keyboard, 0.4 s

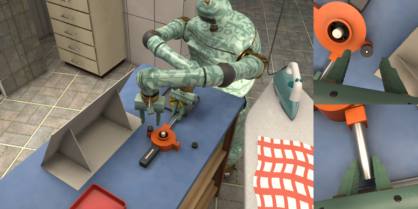R 86 883 938, -31 83 -47, -84 0 55, 24. L -25 813 836, 0 100 1, -98 0 18, 50. Base. Camera 1722, 0 66 76, 100 0 0

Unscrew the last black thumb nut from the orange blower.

R> x24 L> a1 f22 s1 x14
